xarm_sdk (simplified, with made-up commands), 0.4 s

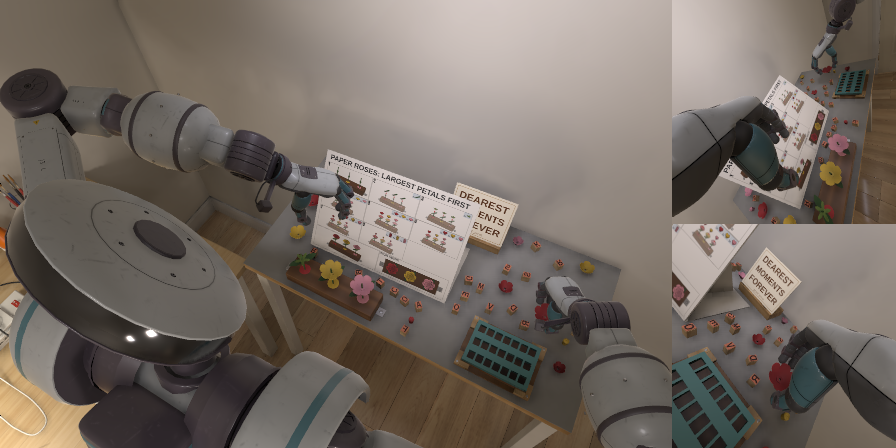R 619 -470 92, 1 -1 -100, 93 37 0, 54, tips 21 21 154, 34 95 155, 9 96 155. L 509 70 307, 2 -1 -100, -71 71 -2, 62, tips 21 -17 154, 34 -99 155, 9 -99 155. Base. Camera -5 -331 1200, 46 33 -82, 49 -87 -8
right.set_servo_cartesian([619.4, -470.2, 92.2, 179.9, 0.6, 111.7])
right.set_gripper_position(387)
right.move_thumb(21.2, 21.0, 153.8)
right.move_index(33.7, 95.1, 154.7)
right.move_middle(8.9, 95.9, 154.7)
left.set_servo_cartesian([508.9, 69.9, 307.2, -178.8, 0.5, -134.9])
left.set_gripper_position(440)
left.move_thumb(21.5, -16.8, 153.8)
left.move_index(33.9, -98.6, 154.8)
left.move_middle(9.1, -99.0, 154.8)
base.move(0.0, 0.0, 0.0)

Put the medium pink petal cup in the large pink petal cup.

right.set_servo_cartesian([568.5, -357.9, 106.7, 180.2, -0.2, 116.5])
right.set_gripper_position(373)
right.move_thumb(21.2, 22.4, 153.7)
right.move_index(33.6, 94.8, 154.7)
right.move_middle(9.0, 95.7, 154.7)
left.set_servo_cartesian([578.1, 105.4, 340.9, -179.2, 0.1, -131.7])
left.set_gripper_position(437)
left.move_thumb(21.5, -17.7, 153.8)
left.move_middle(9.1, -98.9, 154.8)
base.move(0.1, 0.0, 0.0)
